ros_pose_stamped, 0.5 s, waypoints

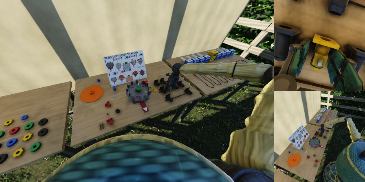R 742 -377 833, 0 0 -100, 32 -95 0, 50. Base. Head -4 48. Camera 129 -6 1493, 67 -4 -74, -6 -100 0
pose: {position: {x: 0.7416, y: -0.3769, z: 0.8334}, orientation: {x: 0.987, y: 0.161, z: -0.001, w: 0.001}}
gripper: {position: 0.0504}
base: {forward: 0.0000, left: 0.0000, turn_left: 0.000}
head: {pan: -0.064, tilt: 0.838}

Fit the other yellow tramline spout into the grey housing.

pose: {position: {x: 0.7409, y: -0.3776, z: 0.8338}, orientation: {x: 0.987, y: 0.161, z: -0.001, w: 0.001}}
gripper: {position: 0.0173}
